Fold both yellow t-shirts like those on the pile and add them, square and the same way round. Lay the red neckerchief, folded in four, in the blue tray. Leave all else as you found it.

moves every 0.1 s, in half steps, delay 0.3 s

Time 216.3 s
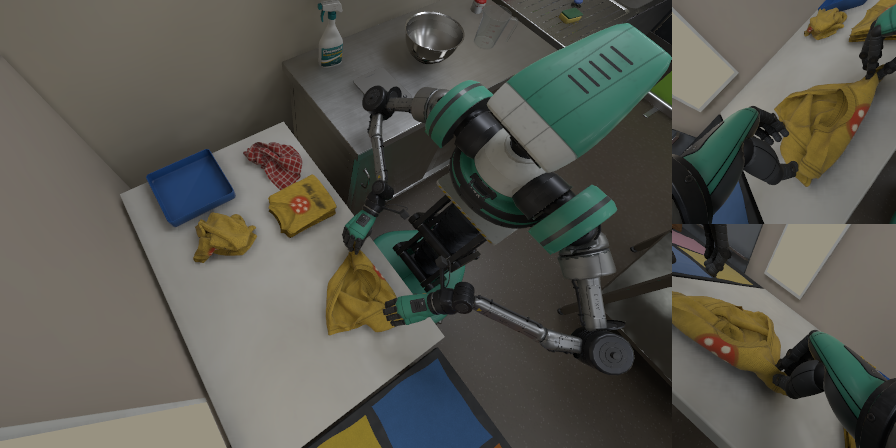C564 R531762354487592463438463430000t517535624i523551626m503549626r487547622l472549609e549715474 L560750304490599507598509516042t515482624i521425625m504425625r488424621l472422609e668703271

R483450485
R485450484498500500500
R485448484496498502500
R487448484496500504500
R487448484496500504500
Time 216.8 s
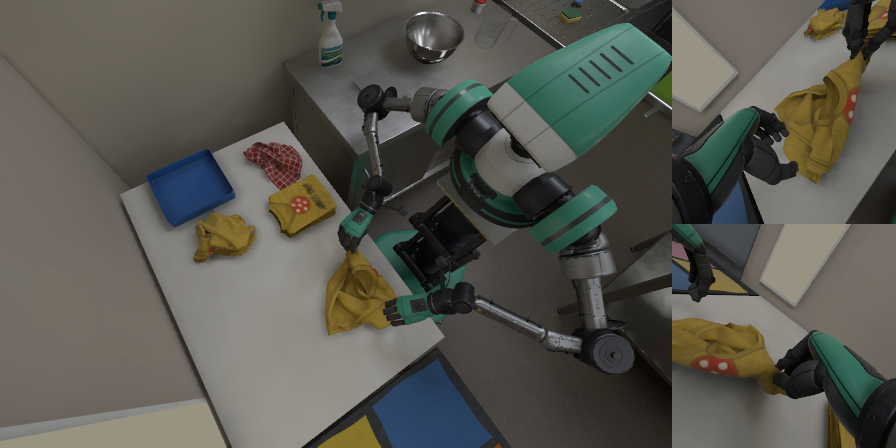C564 R527750350487592463438463430000t517535624i523551626m503549626r487547622l472549609e545712471 L560750304490599507598509516042t515482624i521425625m504425625r488424621l472422609e668703271

R487448484496500502500
R487448484496500502500
R489448484496500504500
R490446486496500504500
R490446486496500504500e483486485
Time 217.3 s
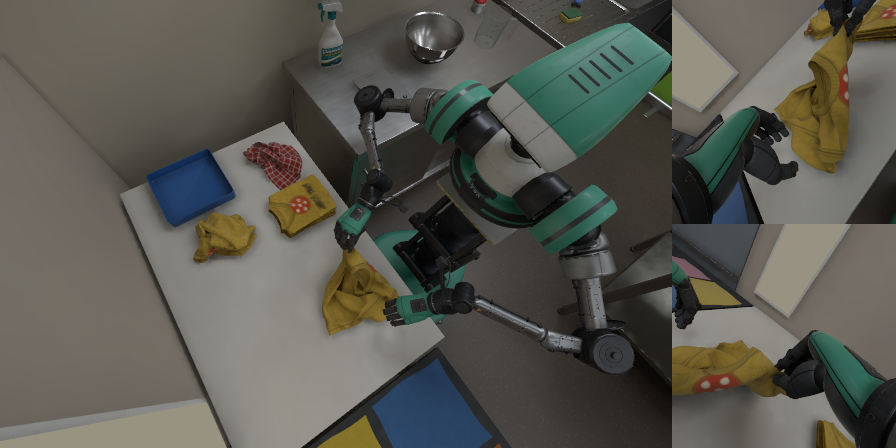C564 R523737345485590460440460431000t517535624i523551626m503549626r487547622l472549609e542711468 L560750304490599507598509516042t515482624i521425625m504425625r488424621l472422609e668703271

R492452486496500502500
R494460488496500502500
R496468492
R498478494
R498488498
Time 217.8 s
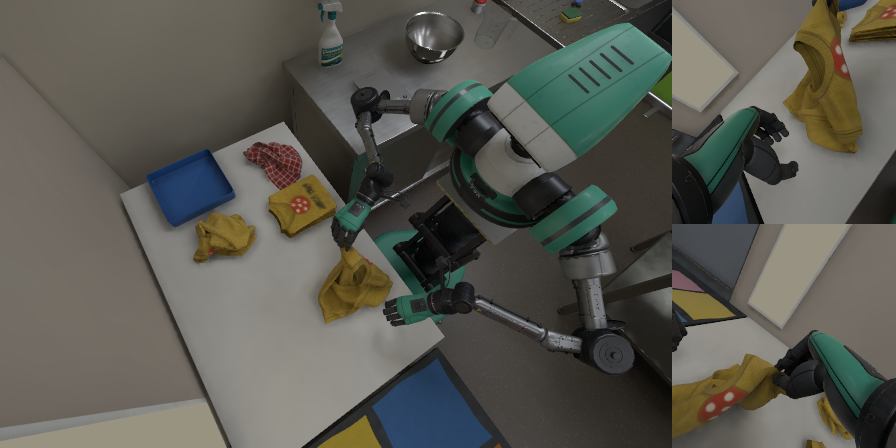C564 R520723341482589457441456433000t517536624i523551626m503549626r487547622l472549609e538708463 L560750304490599507598509516042t515482624i521425625m504425625r488424621l472422609e668703271

hold
hold
hold
hold
hold
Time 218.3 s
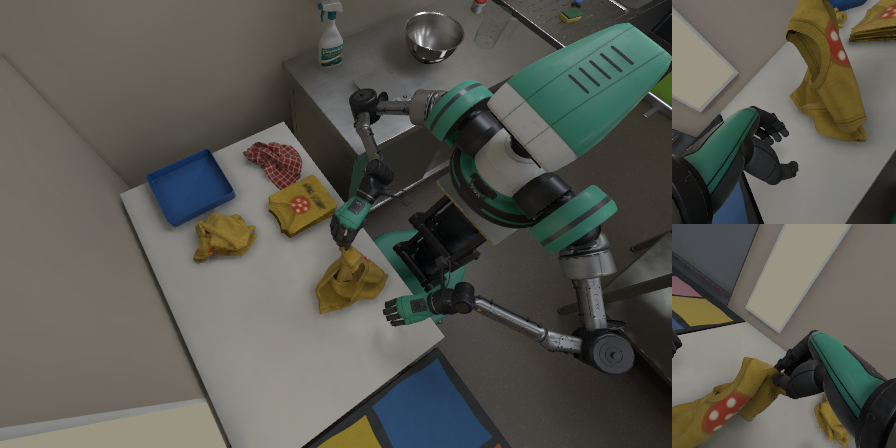C564 R519718340482588456441454433000t517536624i523551626m503549626r487547622l472549609e537708461 L560750304490599507598509516042t515482624i521425625m504425625r488424621l472422609e668703271

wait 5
R500488498498500502500
R500474496496500504500
R500458496494500506500
R498450496494500506500
R498446494492500506500
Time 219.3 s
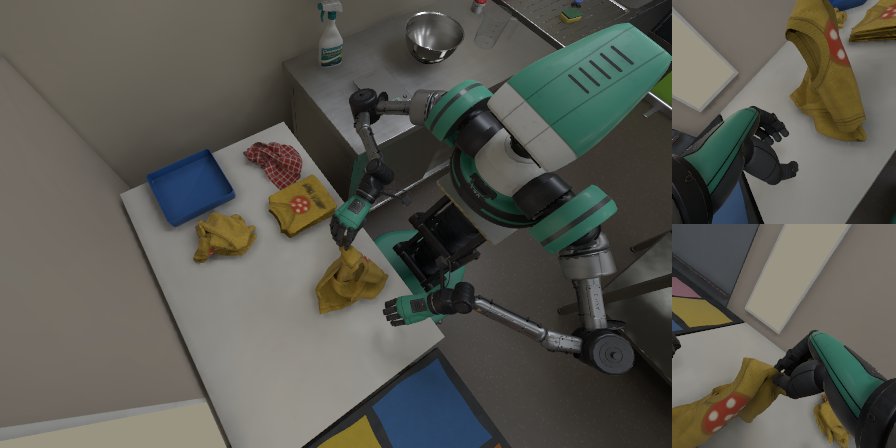C564 R519716339481587455442453434000t517536624i523551626m503549626r487547622l472549609e536707461 L560750304490599507598509516042t515482624i521425625m504425625r488424621l472422609e668703271

R498444494492500506500
R498444494492500506500
R498444494492500506500
R496444494492500508500e490486488
R496444494492500508500e488484488
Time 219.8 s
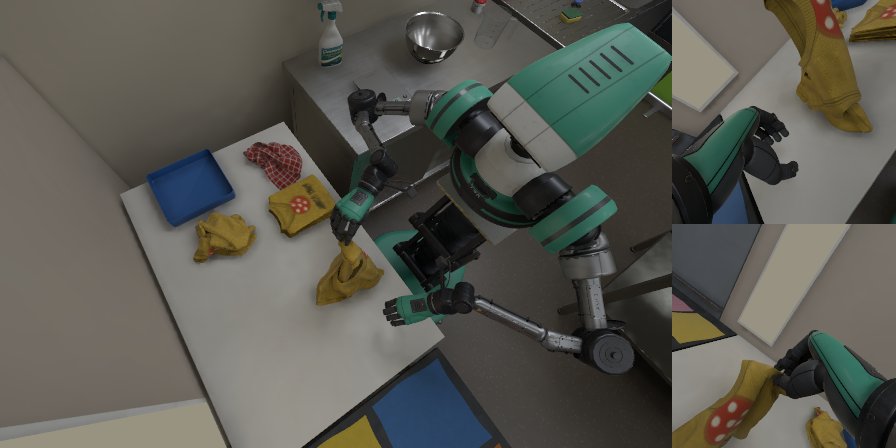C564 R518702338476583449445445437000t517536624i523551626m503549626r487547622l472549609e534705458 L560750304490599507598509516042t515482624i521425625m504425625r488424621l472422609e668703271

R498446494492500506500e490486486
R500446494492500506500
R498450494492500506500
R498458496492500506500
R498466498494500504500
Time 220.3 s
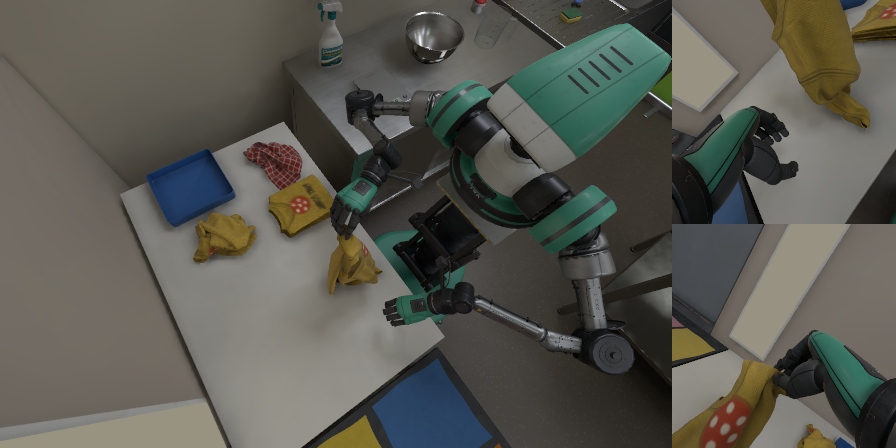C564 R517687336471577444448438441000t517536624i523551626m503549626r487547622l472549609e531702455 L560750304490599507598509516042t515482624i521425625m504425625r488424621l472422609e668703271

R500476498496500504500
R500488498
hold
hold
hold
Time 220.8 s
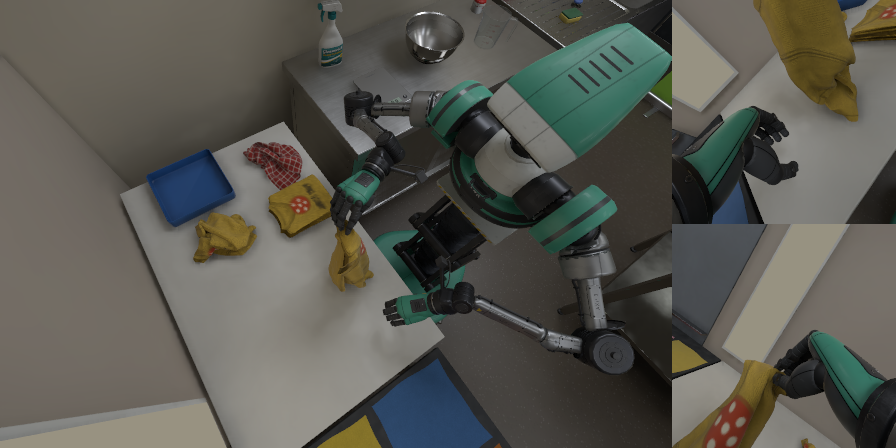C564 R517679335468574441451433444000t517536624i523551626m503549626r487547622l472549609e530701452 L560750304490599507598509516042t515482624i521425625m504425625r488424621l472422609e668703271

hold
hold
hold
hold
hold
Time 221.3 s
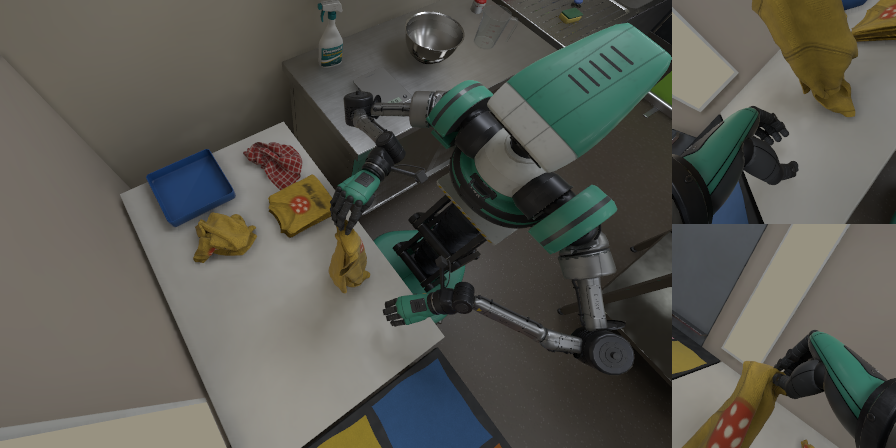C564 R517679335468574441451433444000t517536624i523551626m503549626r487547622l472549609e530701452 L560750304490599507598509516042t515482624i521425625m504425625r488424621l472422609e668703271

hold
hold
hold
hold
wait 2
Lt500501500i500499500m500499500r500499500l500499500
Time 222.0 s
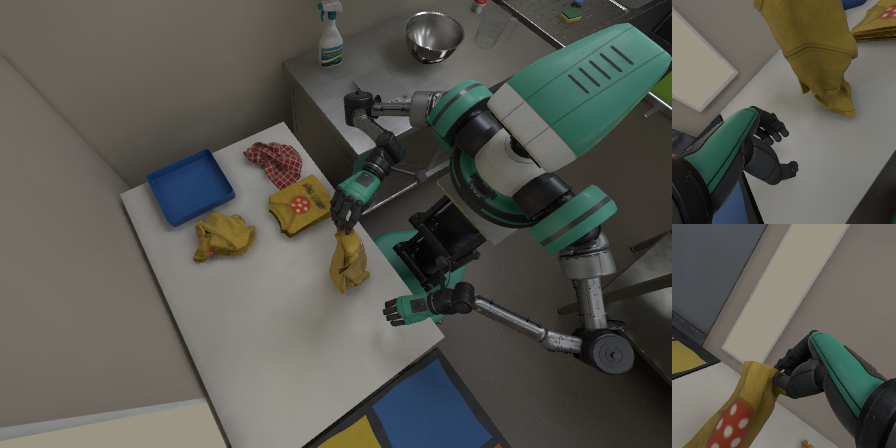C564 R517679335468574441451433444000t517536624i523551626m503549626r487547622l472549609e530701452 L560750304490599507598509516042t515482624i521425625m504425625r488424621l472422609e668703271

L496494500506498502500t500502500i500498500m500497500r500497500l500497500
L492486500512496504500i500498500l500498500
L486478500518494505500
L482472501524492507500i500499500
L482470501526490507500
L482470499526490507500
L482472501526490509500e502492498
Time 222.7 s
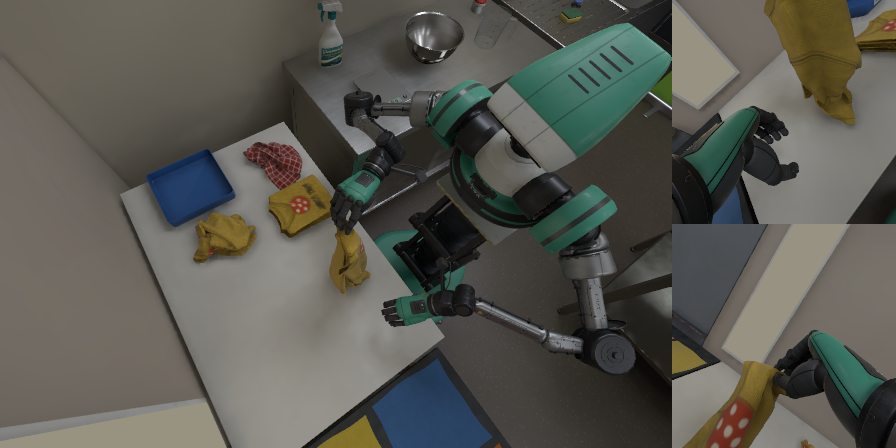C564 R517679335468574441451433444000t517536624i523551626m503549626r487547622l472549609e530701452 L558747305486598517597510520046t515483624i521423625m504422625r488422621l472420609e669702271

L480472501528490509500
L480472501528490509500
L482470501528490507500
L482472501526490507500
L482472501526490509500
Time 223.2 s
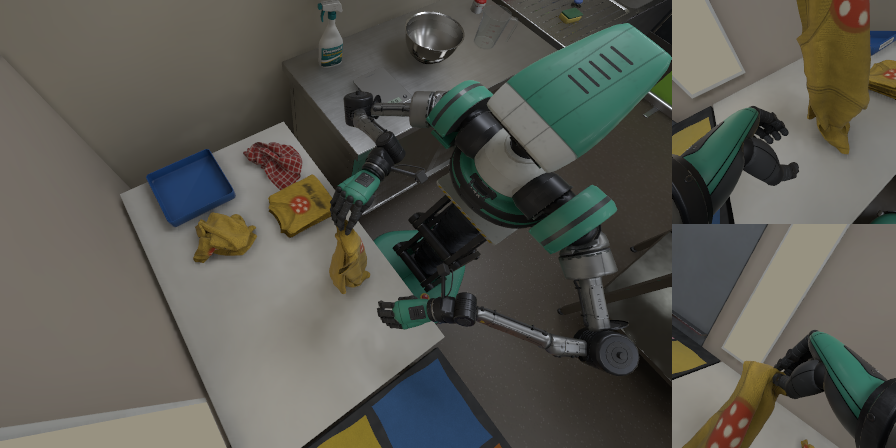C564 R517679335468574441451433444000t517536624i523551626m503549626r487547622l472549609e530701452 L552739305477589539594511531046t515484624i521422625m504422625r488422621l472420609e669701270

L482472501526490509500
L482472501528490507500
L480472503528490507500
L480474503526490509500
L482474503526490509500
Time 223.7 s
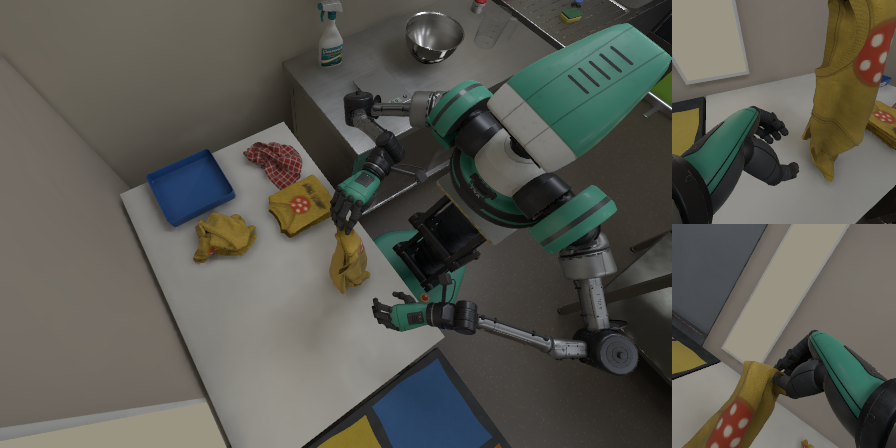C564 R517679335468574441451433444000t517536624i523551626m503549626r487547622l472549609e530701452 L548732306467577555591509541046t515484624i521422625m504422625r488422621l472420609e669701270

L482474501526490507500
L484476503524490507500
L486480502522492505500
L490484502516494505500
L492488500512496504500
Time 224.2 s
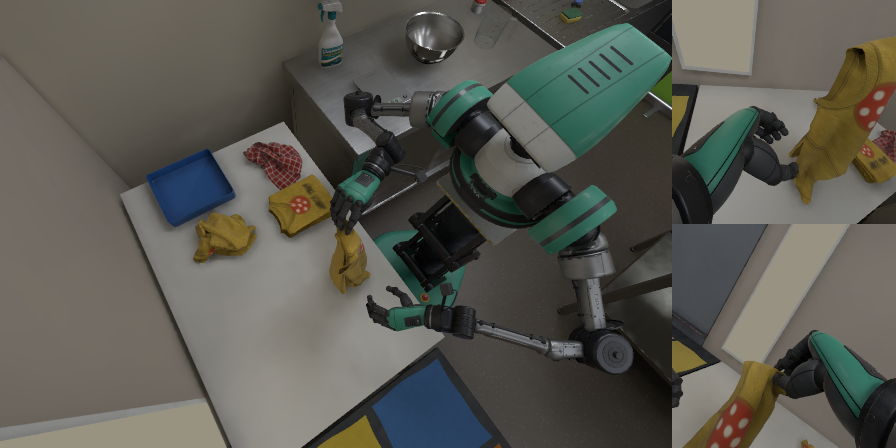C564 R517679335468574441451433444000t517536624i523551626m503549626r487547622l472549609e530701452 L542723307456557570586503551046t515484624i521422625m504422625r488422621l472420609e668704271

L496494500
hold
hold
hold
L494500498500506500500t500503500i500497500m500497500r500498500l500497500
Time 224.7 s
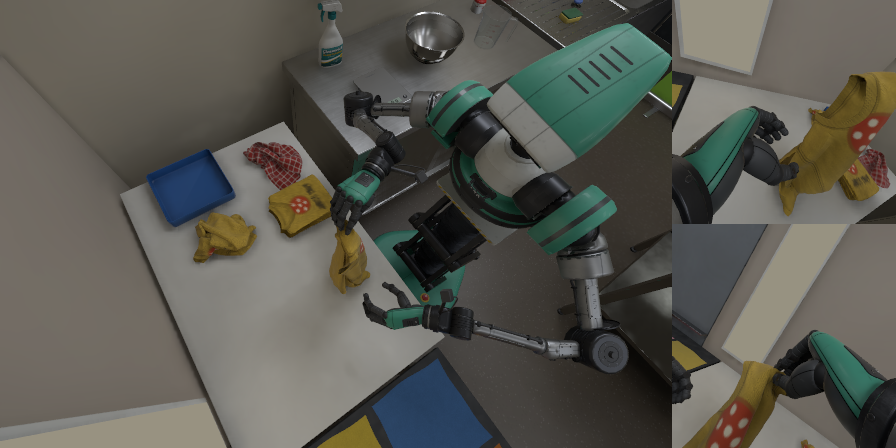C564 R517679335468574441451433444000t517536624i523551626m503549626r487547622l472549609e530701452 L539720308452547574584500555046t515484624i521422625m504422625r488422621l472420609e667705271

L486500494500512500500
L476500491500520500500i500498500r500498500e466504499
L472500493500526500500e454512501
L472498495500530502500e448520508
L474500501500530502500
L476500505500530502500
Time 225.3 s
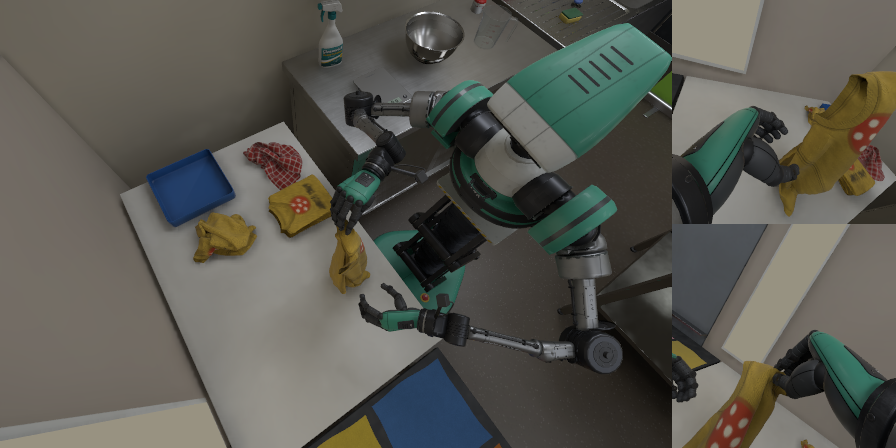C564 R517679335468574441451433444000t517536624i523551626m503549626r487547622l472549609e530701452 L536720306460547579589500546052t515486624i521420625m504419625r488419621l472417609e661707271

L480504511500530500500
L482502513500528500500
L482502515498528500500
L485504517498526500500
L487506520500524500500
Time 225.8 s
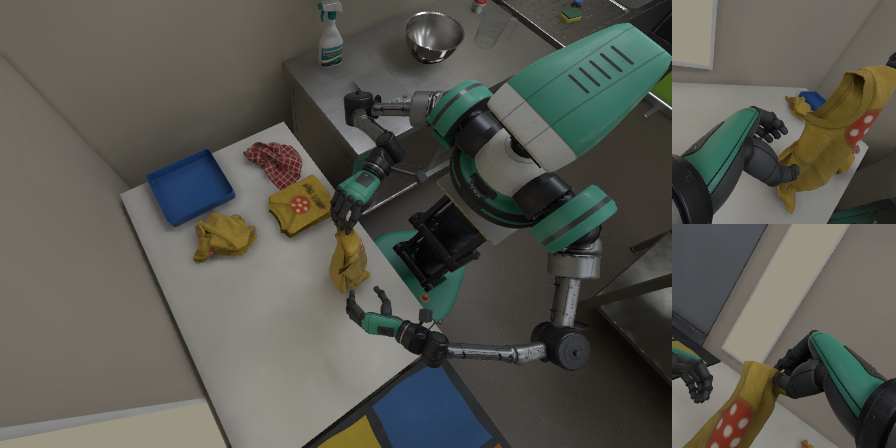C564 R517679335468574441451433444000t517536624i523551626m503549626r487547622l472549609e530701452 L531720308483546587598500519052t515486624i521420625m504419625r488419621l472417609e646712275

L491510526500514500500
L495514532
L501518534
L503518534
L503516528
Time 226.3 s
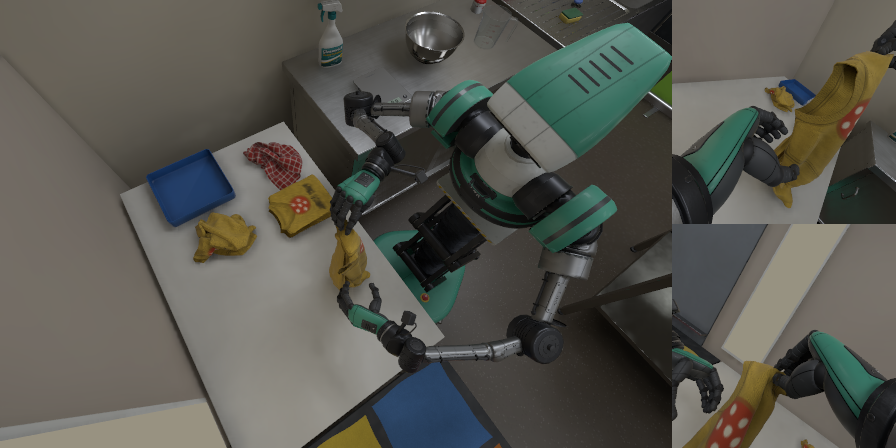C564 R517679335468574441451433444000t517536624i523551626m503549626r487547622l472549609e530701452 L528722313500547588600501500052t515486624i521420625m504419625r488419621l472417609e636714278

L503510522
L502506512
hold
hold
hold
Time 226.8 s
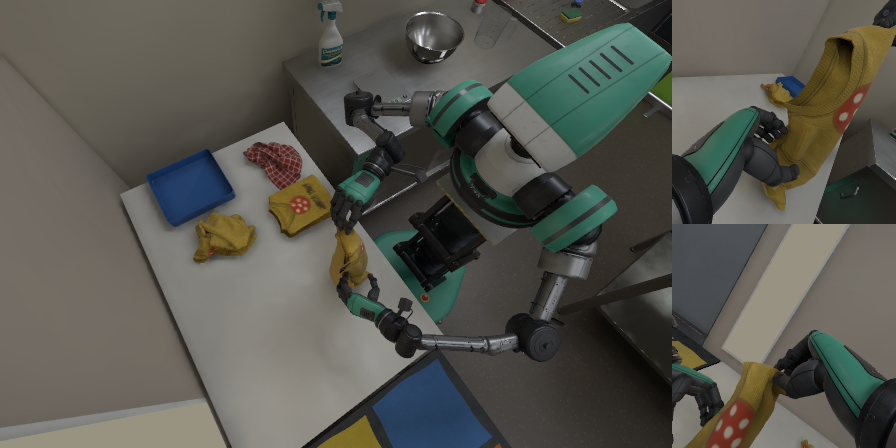C564 R517679335468574441451433444000t517536624i523551626m503549626r487547622l472549609e530701452 L528726321499547588600501501052t515486624i521420625m504419625r488419621l472417609e637716279

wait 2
L498500500t500503500i500497500m500497500r500497500l500497500
L494500498t500509500i500492500m500492500r500492500l501493500
L492500498
L492498500
L492498500l500499500
L494500502r500499500
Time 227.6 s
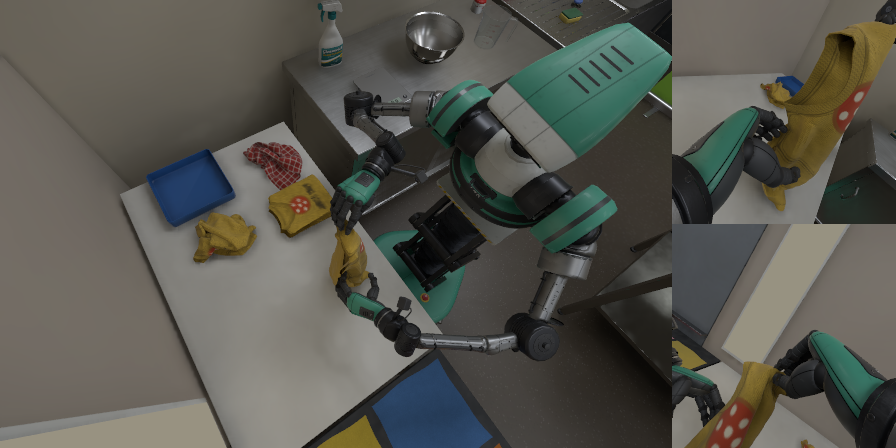C564 R517679335468574441451433444000t517536624i523551626m503549626r487547622l472549609e530701452 L527726321499547588600501501066t514493624i521413625m504413625r487412621l473410609e636716280

hold
L498500506
L500502506
L502502508
L502502506
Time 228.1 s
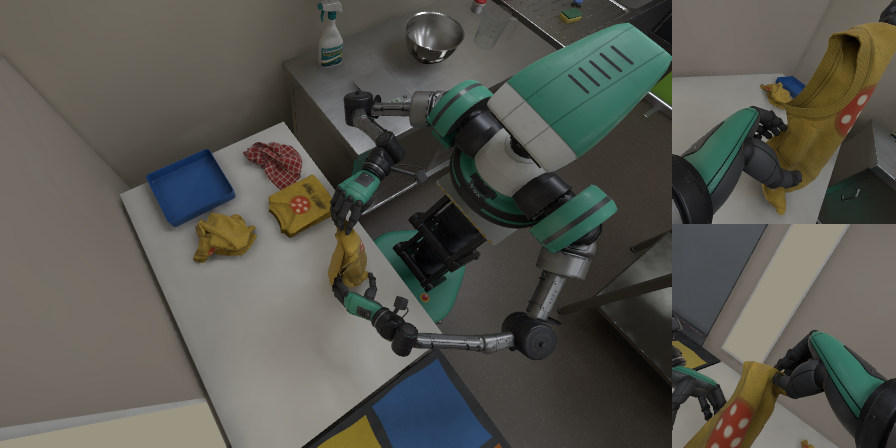C564 R517679335468574441451433444000t517536624i523551626m503549626r487547622l472549609e530701452 L526726321499547588600500501069t515495624i521412625m504411625r487411621l473409609e635716280

L502502504
hold
hold
hold
hold
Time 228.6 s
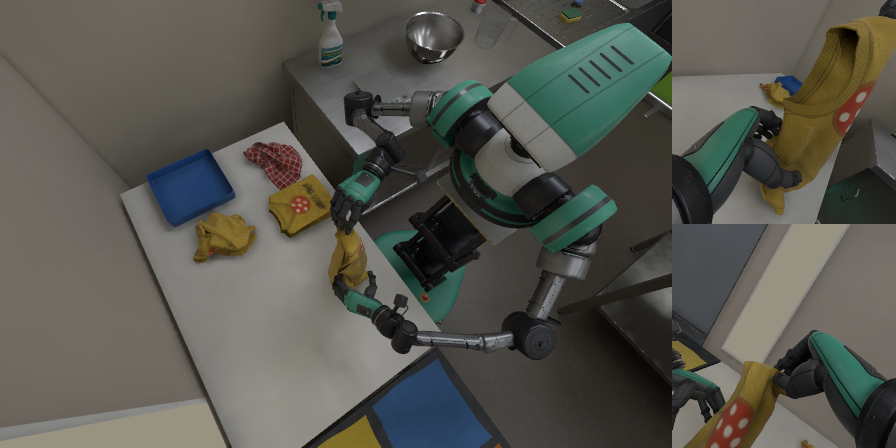C564 R517679335468574441451433444000t517536624i523551626m503549626r487547622l472549609e530701452 L526727322499547588600501501069t515495624i521412625m504411625r487411621l473409609e635716280

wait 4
Lt500494500i500506500m500505500r500505500l500505500
hold
Lt500494500i500505500m500505500r500505500l500505500
Lt500495500i500505500m500505500r500505500l500506500
Lt500496500i500505500m500505500r500505500l500506500
Lt500496500i500505500m500505500r500505500l500505500
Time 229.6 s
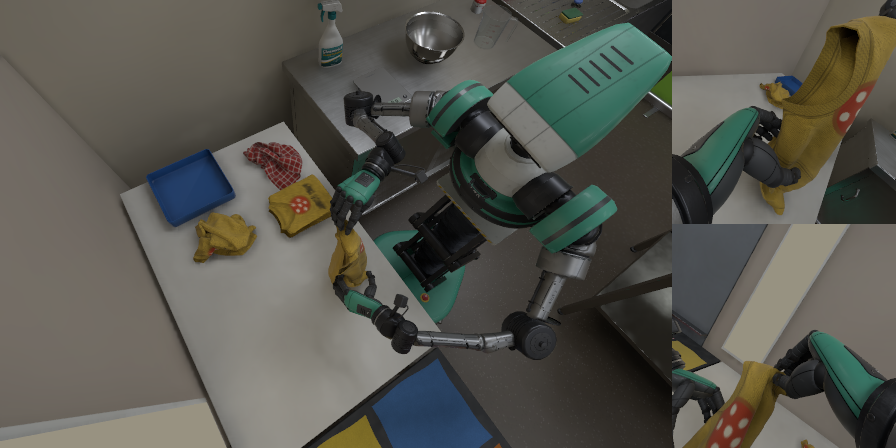C564 R517679335468574441451433444000t517536624i523551626m503549626r487547622l472549609e530701452 L526727322499547588600501501058t515490624i521418625m504416625r487416621l473415609e635716280

Lt500496500i500505500m500505500r500505500l500506500
Lt500496500i500505500m500505500r500505500l500506500
Lt500496500i500505500m500504500r500505500l500505500
Lt500496500i500505500m500504500r500505500l500505500
Lt500496500i500505500m500504500r500505500l500505500
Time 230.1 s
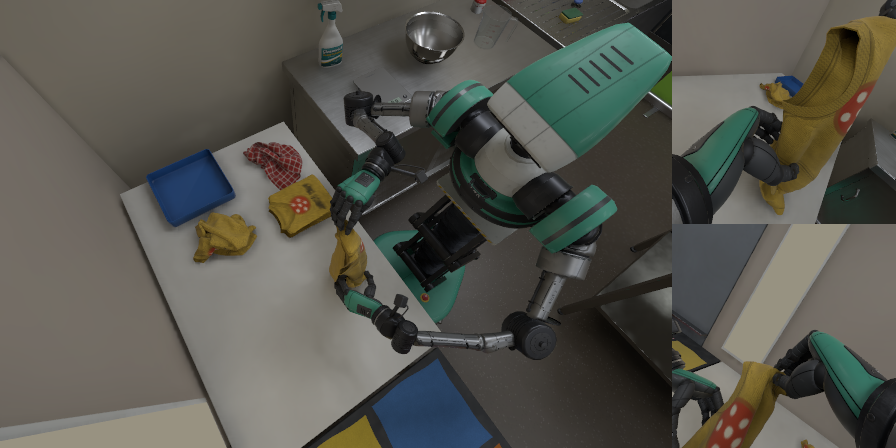C564 R517679335468574441451433444000t517536624i523551626m503549626r487547622l472549609e530701452 L526727322499547588600501501043t515483624i521426625m504425625r488424621l473425609e635716280

Lt500496500i500505500m500504500r500505500l500505500
Lt500496500i500505500m500504500r500505500l500505500
Lt500496500i500505500m500504500r500505500l500505500
Lt500496500i500505500m500504500r500505500l500505500
Lt500495500i500505500m500504500r500505500l500505500
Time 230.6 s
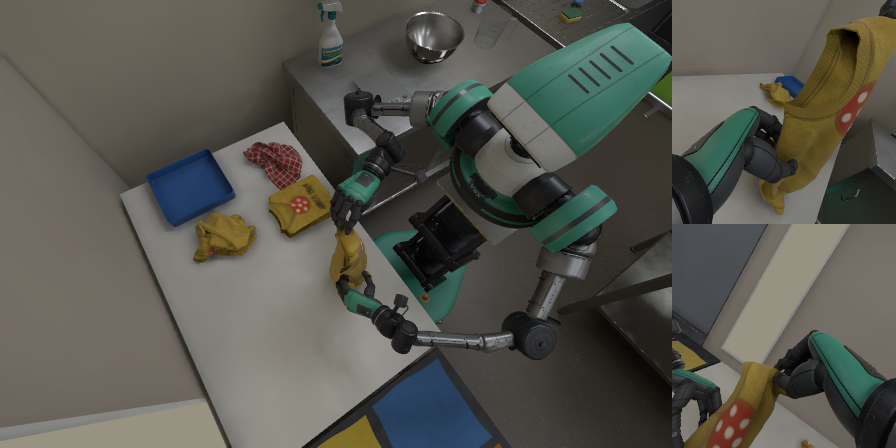C564 R517679335468574441451433444000t517536624i523551626m503549626r487547622l472549609e530701452 L526727322499547588600501501030t515477624i521434625m504431625r488432621l472433609e635716280

Lt500495500i500505500m500504500r500505500l500505500
Lt500495500i500505500m500504500r500505500l500505500
Lt500495500i500505500m500504500r500505500l500505500
Lt500495500i500505500m500504500r500505500l500505500
Lt500495500i500506500m500505500r500505500l500505500
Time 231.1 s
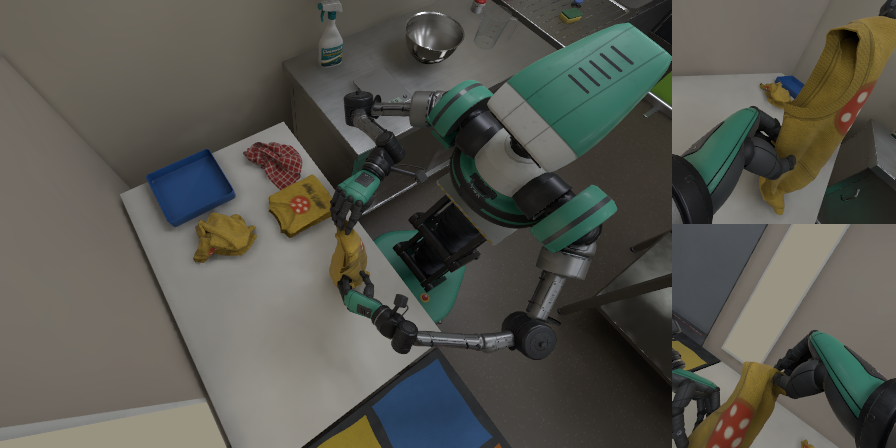C564 R517679335468574441451433444000t517536624i523551626m503549626r487547622l472549609e530701452 L526727322499547588600501501018t515471624i521441625m504437625r488439622l472441609e635716280

Lt500495500i500506500m500505500r500505500l500505500
Lt500495500i500506499m500505500r500505500l501505500
Lt500495500i500505499m500505500r500505500
Lt500494500m500505500r500505500
Lt500493500m500505500
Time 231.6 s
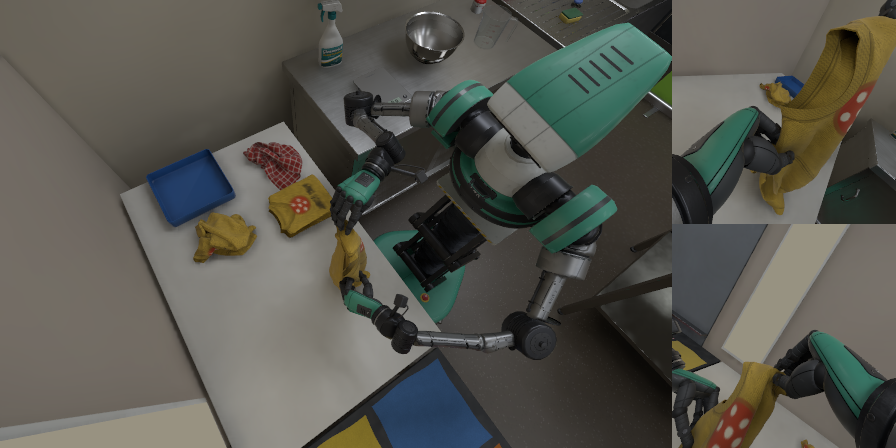C564 R517679335468574441451433444000t517536624i523551626m503549626r487547622l472549609e530701452 L526727322499547588600501501002t515464625i521449626m504445625r487448622l472449609e635716280

Lt500491499m500505500
Lt501490497i499505498m500502499
Lt502477491i498513495m501505497
Lt504467484i497519491m501508495
Lt505463482i497522490m501510495
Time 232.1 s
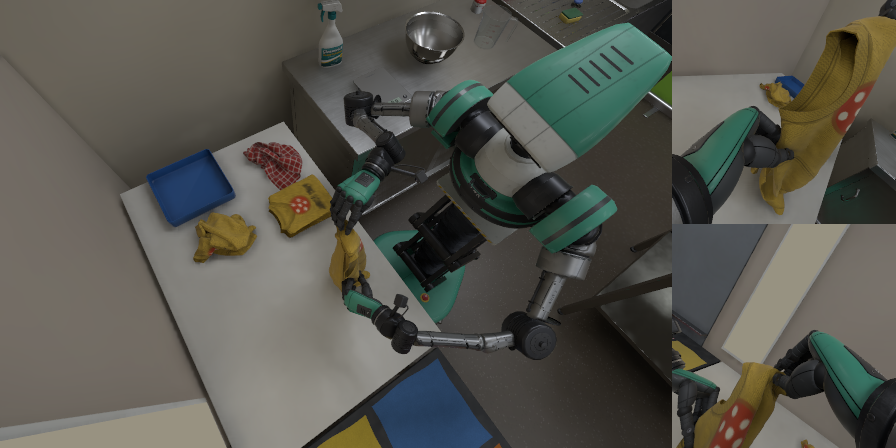C564 R517679335468574441451433444000t517536624i523551626m503549626r487547622l472549609e530701452 L526727322499547588600501501000t515461626i522448626m504450626r487453622l473451609e635716280

Lt505464482i497521490
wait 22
R498496500 L506490492494498504500
R498494500500502500500 L511478482488496506500e521480479
R496490500 L517462467482492511500
R494488500502502502500 L519454459478490513500
R490486500502502502500 L519448455474488515500
